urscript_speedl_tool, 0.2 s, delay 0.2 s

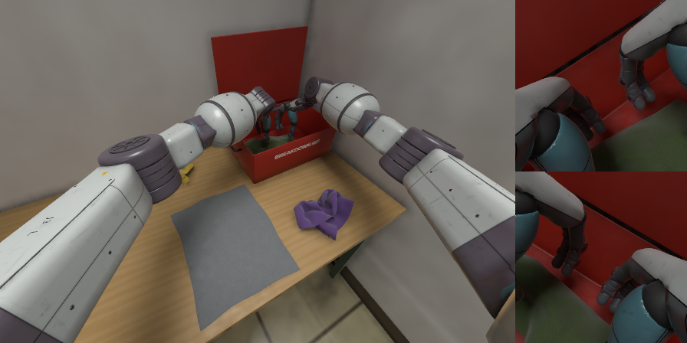R 131 537 822, -9 99 -11, -58 3 81, 61, tips 21 17 153, 30 99 155, 5 99 155. L 31 536 780, 15 99 3, 26 -1 -97, 62, tips 21 -17 153, 30 -99 154, 6 -99 155. Base. Head -12 45. Camera 1424, 0 71 71, 100 0 0

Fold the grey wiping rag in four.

speedl(in_tool([0.018, -0.029, -0.109, -0.13, -0.02, -0.03]), a=5) # right
rq_move(122) # right
set_thumb([0.000, 0.000, 0.000]) # right
set_index([0.000, 0.000, 0.000]) # right
set_middle([0.000, 0.000, 0.000]) # right
speedl(in_tool([0.025, 0.027, -0.105, 0.11, -0.01, 0.01]), a=5) # left
rq_move(122) # left
set_thumb([0.000, 0.000, 0.000]) # left
set_index([0.000, 0.000, 0.000]) # left
set_middle([0.000, 0.000, 0.000]) # left
set_base([0.000, 0.000, 0.00])
set_head([0.00, 0.00])
